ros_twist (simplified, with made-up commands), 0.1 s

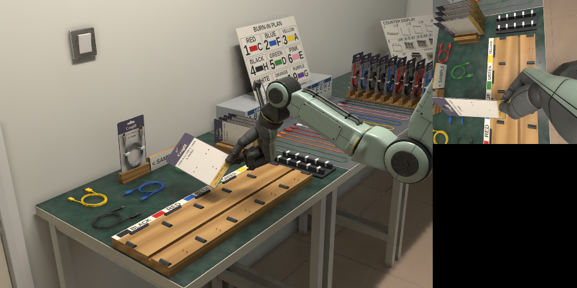R 649 225 122, 47 69 -55, 8 -66 -75, 0, tips 19 50 148, 22 63 150, 8 54 76, -13 52 67. Base. Camera -435 910 679, 80 -47 -37, -52 -85 -4

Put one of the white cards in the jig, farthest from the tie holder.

twist: {linear: {x: -0.160, y: 0.158, z: -0.033}, angular: {x: 0.61, y: 0.19, z: 0.07}}
gripper: {position: 0.000}
thumb: {thumb_x: 0.000, thumb_y: 0.000, thumb_z: 0.000}
index: {index_x: 0.000, index_y: 0.000, index_z: 0.000}
middle: {middle_x: 0.000, middle_y: 0.000, middle_z: 0.000}
ring: {ring_x: 0.000, ring_y: 0.000, ring_z: 0.000}
cmd_vel: {linear: {x: 0.000, y: 0.000}, angular: {z: 0.00}}
